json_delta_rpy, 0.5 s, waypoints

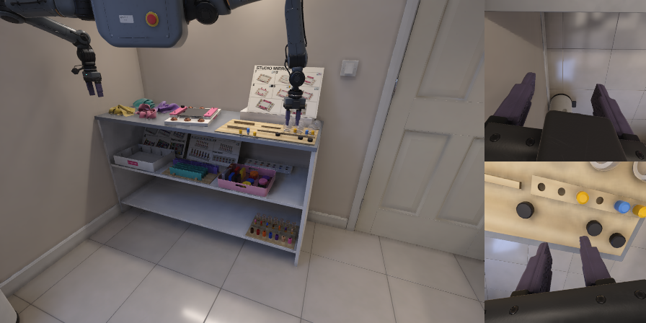R 6 -646 913, 0 0 -100, 1 -100 0, 38. L 301 450 991, 0 0 -100, -53 -85 0, 76. Base. Camera -1108 -375 1239, 90 -2 -44, -2 -100 1

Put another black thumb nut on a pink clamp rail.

{"right": {"position": {"x": 5.7, "y": 6.1, "z": 1.4}, "rotation": {"roll": 0.1, "pitch": 0.0, "yaw": 0.0}}, "left": {"position": {"x": 0.0, "y": -0.1, "z": 0.0}}, "base": {"forward": -0.1, "left": -0.2, "turn_left": 0.0}}
